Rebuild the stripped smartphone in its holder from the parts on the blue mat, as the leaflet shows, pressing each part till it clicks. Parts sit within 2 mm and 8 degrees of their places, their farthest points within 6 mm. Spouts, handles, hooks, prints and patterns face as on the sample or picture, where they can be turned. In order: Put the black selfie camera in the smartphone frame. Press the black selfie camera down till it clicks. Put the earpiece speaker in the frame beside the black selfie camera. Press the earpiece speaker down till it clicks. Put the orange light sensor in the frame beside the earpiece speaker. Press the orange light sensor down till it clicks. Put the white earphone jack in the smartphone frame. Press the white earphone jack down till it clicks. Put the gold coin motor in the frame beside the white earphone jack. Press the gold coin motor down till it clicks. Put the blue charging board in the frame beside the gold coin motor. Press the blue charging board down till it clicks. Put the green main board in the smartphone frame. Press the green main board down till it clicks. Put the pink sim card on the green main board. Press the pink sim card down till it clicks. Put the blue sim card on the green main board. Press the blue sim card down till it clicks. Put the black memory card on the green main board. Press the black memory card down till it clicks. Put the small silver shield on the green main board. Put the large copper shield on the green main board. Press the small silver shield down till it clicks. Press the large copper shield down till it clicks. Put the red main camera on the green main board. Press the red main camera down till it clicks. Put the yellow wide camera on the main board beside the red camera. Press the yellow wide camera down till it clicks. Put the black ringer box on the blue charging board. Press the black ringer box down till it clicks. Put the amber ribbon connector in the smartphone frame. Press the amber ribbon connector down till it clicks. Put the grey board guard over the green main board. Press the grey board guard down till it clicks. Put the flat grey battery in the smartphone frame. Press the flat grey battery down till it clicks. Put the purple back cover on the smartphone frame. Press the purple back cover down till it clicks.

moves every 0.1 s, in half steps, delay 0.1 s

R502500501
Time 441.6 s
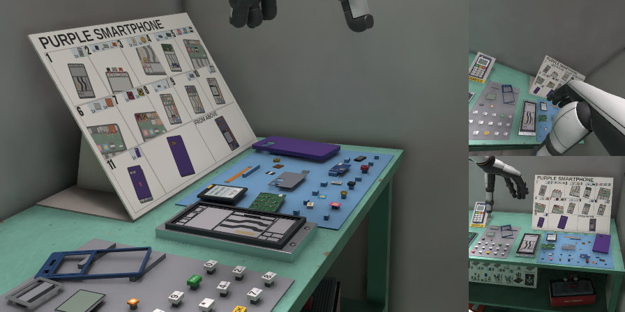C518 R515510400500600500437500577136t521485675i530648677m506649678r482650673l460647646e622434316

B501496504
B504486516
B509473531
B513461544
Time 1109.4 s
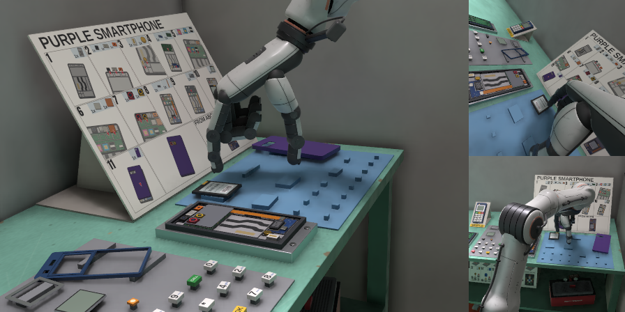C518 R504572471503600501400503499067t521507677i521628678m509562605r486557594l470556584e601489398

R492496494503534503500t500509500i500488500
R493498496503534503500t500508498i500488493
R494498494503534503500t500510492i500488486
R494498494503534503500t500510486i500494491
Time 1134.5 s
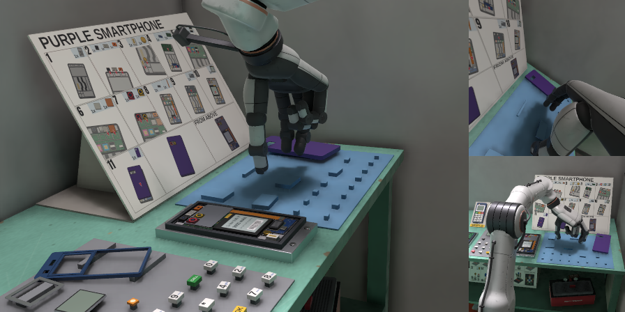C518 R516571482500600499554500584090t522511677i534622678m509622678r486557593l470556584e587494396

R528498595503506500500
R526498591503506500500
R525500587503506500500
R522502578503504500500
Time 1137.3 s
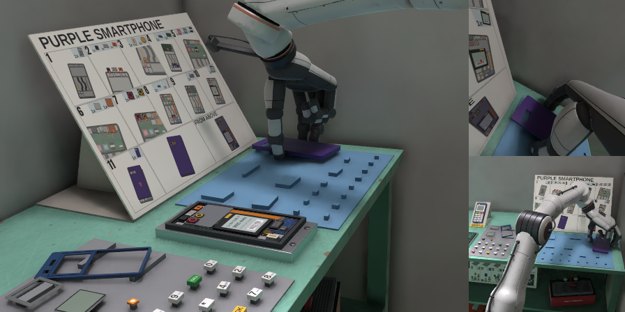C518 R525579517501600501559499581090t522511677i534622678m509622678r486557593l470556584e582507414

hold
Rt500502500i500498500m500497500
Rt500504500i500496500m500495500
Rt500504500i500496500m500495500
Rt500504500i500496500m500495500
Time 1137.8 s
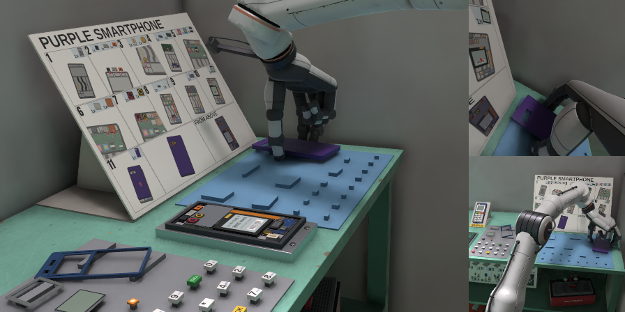C518 R525579517501600501559499581086t522512677i534620678m509620678r486557593l470556584e582507414

Rt500504500i500496500m500495500
Rt500504500i500495500m500495500
Rt499504500i500495500m500495500
Rt499499500i500495500m500495500
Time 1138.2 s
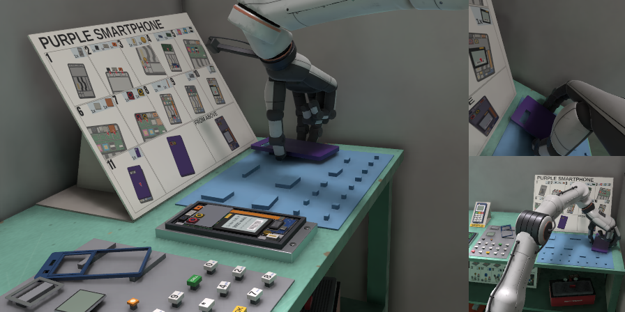C518 R525579517501600501559499581077t522516677i534615678m509614678r486557593l470556584e582507414

Rt500501500i500499500m500499500
Rt500505499i500499499m500499499r500500499l501500499
Rt501511499i500498499m500498499r500500496l501500496
Rt501512500i499496500m500496499
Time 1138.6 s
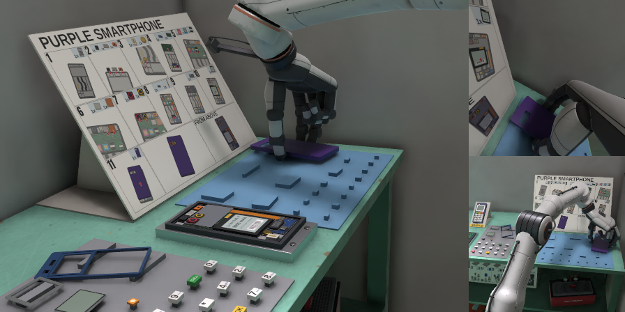C518 R525579517501600501559499581075t521516677i534613678m509612678r486557593l470556584e582507414

Rt501509500m500495499r500500496l501501496
Rt501510500i499494500m500493499r500500496l501501496
Rr500501496
Ri500494499r500501496l500501497
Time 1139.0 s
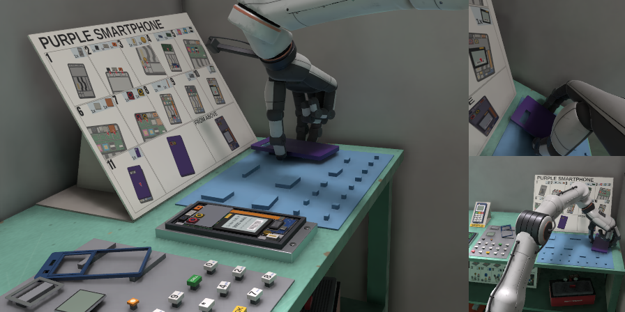C518 R525579517501600501559499581073t522518677i533613678m509612678r486557587l470557579e582507414

Rt500511499r500501496l500501497
R501496499
R500490500r500501496l500501497
R497482497
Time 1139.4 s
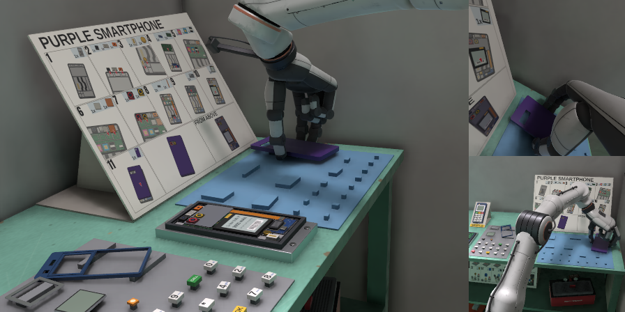C518 R525579517501600501559499581073t522517677i534612678m509611678r486558583l470558575e582507414

R492470483
R485462461r499502499l500501498
R477468433501498501500
R471480409500494500500
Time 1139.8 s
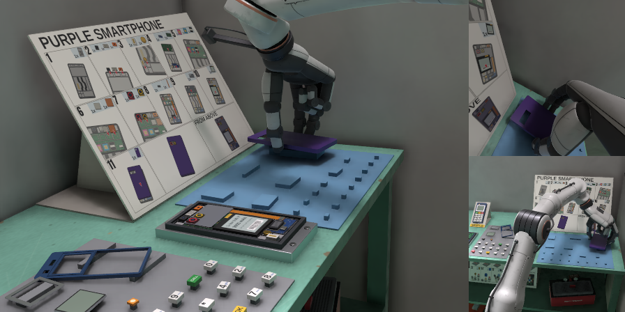C518 R523574513501600501559499581073t522517677i534612678m509611678r486559580l469559573e582505411

R468492397500494500500r500502499
R470498396500494500500
R470498396499494499500
R470498399497494500500
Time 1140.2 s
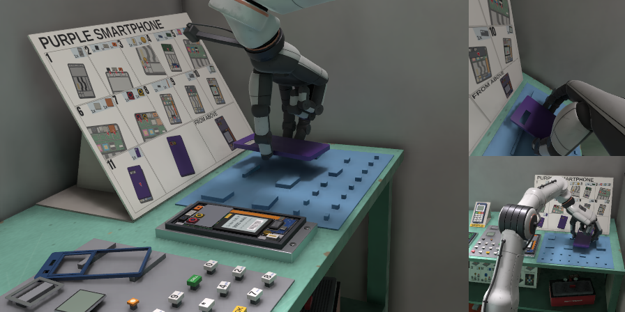C518 R515572490500600502555498583073t522517677i534612678m509611678r486561579l469559572e585496397

R470498396497492500500
R471498400497494500500
R468498397497494500500
R468500397497494500500
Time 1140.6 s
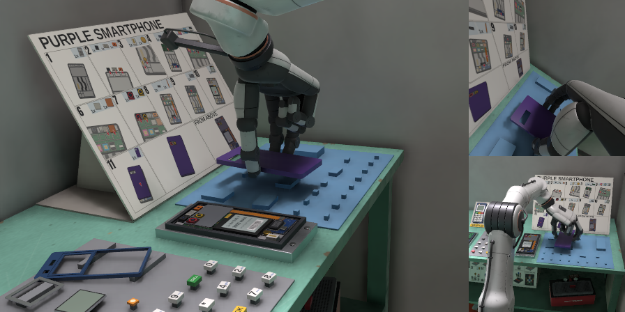C518 R509571470500600502552498586073t522517677i534612678m509611678r486561579l469559572e587493390

R471498398497494500500
R471500400497494500500
R470500402497494500500
R474500412499494499500
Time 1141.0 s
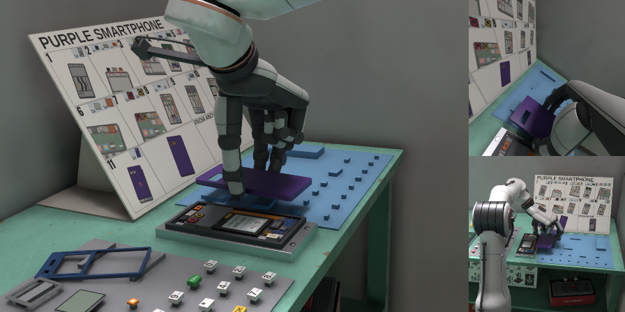C518 R501572445500600502547498588073t522517677i534612678m509611678r486561579l469559572e587491380

R478502425
R484506443497498500500
R490508463
R495506480
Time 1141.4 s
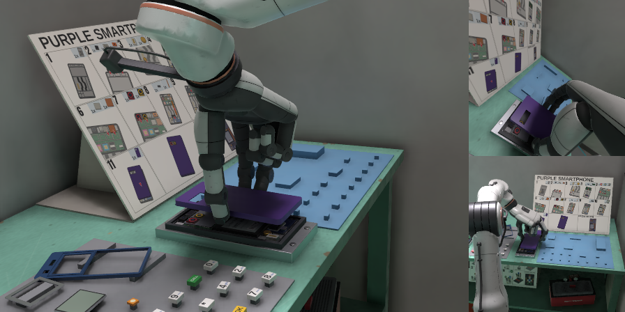C518 R497573430500600502545498589073t522517677i534612678m509611678r486561579l469559572e586491377

R499502493499498501500
R501500499
hold
hold
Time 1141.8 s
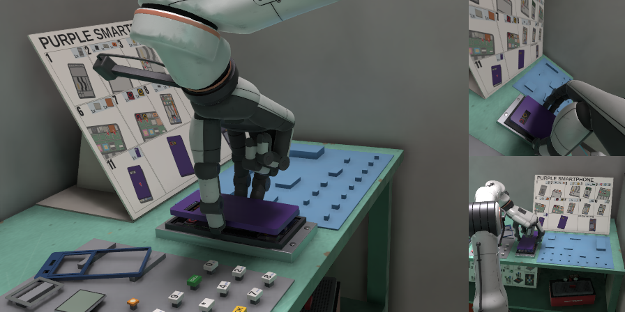C518 R496574428500600501544499590073t522517677i534612678m509611678r486561579l469559572e586491376

hold
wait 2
R504498502
hold
hold
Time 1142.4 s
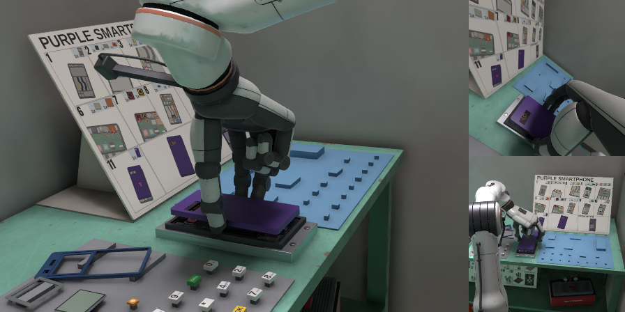C518 R496574428500600501544499590073t522517677i534612678m509611678r486561579l469559572e586491376

hold
R503504503497498500500
R503508506496496498500
R504510504
R503510503
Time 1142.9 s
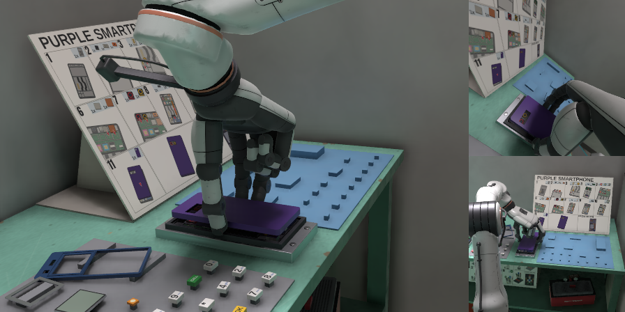C518 R496575429501600500543500590073t522517677i534612678m509611678r486561579l469559572e586491377

R503506500
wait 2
Rt501509500i500497500m500496500
Rt500503500i500499500m500499500
Rt500499500i500501500m500501500
Rt500499500i500501500
Rt500498500i500502500m500502500
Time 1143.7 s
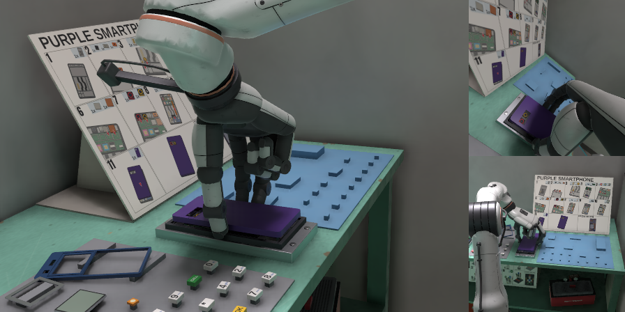C518 R496576429501600499543500590076t521516677i534613678m509613678r486561579l469559572e586491377

Rt500497500i500502500m500502500
Rt500494500i500506500m500507500r500499502l500499502
Rt500494500i500507500m500507500l501496504
Rt500496500m500505500r500497508l500499506
Ri500501500m500501500r500498505l502497506
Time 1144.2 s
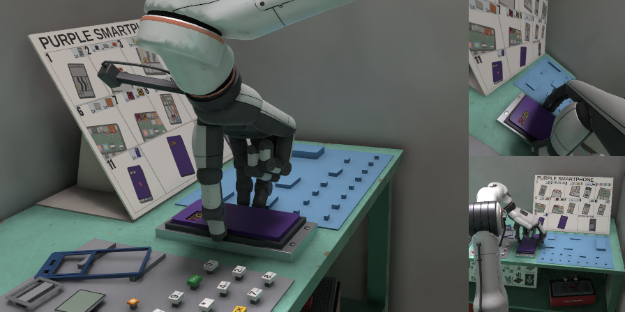C518 R496576429501600499543500590086t521511677i534619678m509619678r486560581l469558574e586491377

Rt500501500r500496506l501499507
Rt500503500r500497505l501499506
hold
Rr500500503l500500503
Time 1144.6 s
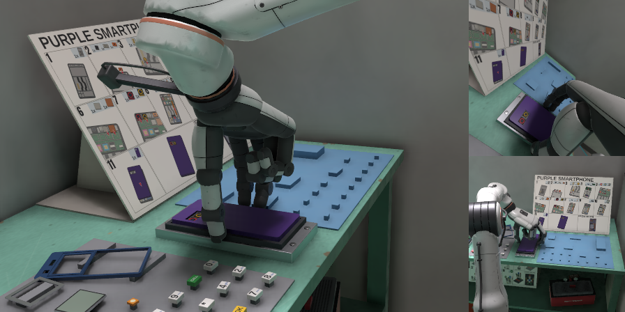C518 R496576429501600499543500590088t521511677i534620678m509620678r486556590l470556583e586491377

Rt500502500r500501502
Rt500503500
R501494501r500501502
R501490501t500503500
R503486500500502500500
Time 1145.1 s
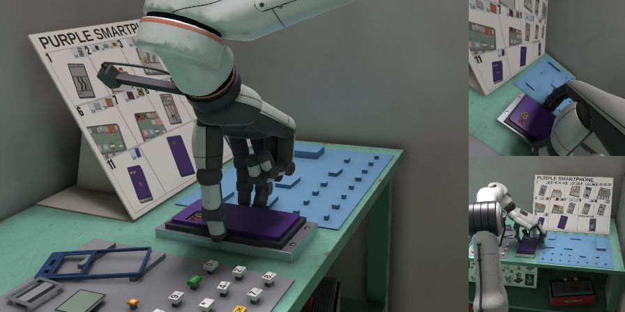C518 R496576429501600499543500590086t521513677i534620678m509620678r486556593l469555585e586491377

R503486500t500503500i500497500m500497500
R503486500500502503500t500508500i500491500m500492500
R503488500t500512500i500488500m500488500
R501488499t500511500i500488500m500488500
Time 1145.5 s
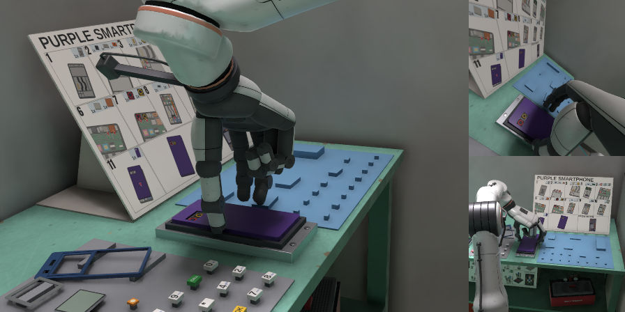C518 R496573429500600499544501590079t522517677i534617678m509617678r486557594l469555585e586491377

R501488499t500510500i500488500m500488500
R501488499501500501500t500509500i500488500m500488500
R500488497t500509500i500488500m500488500
Rt500510500i500495500m500495500
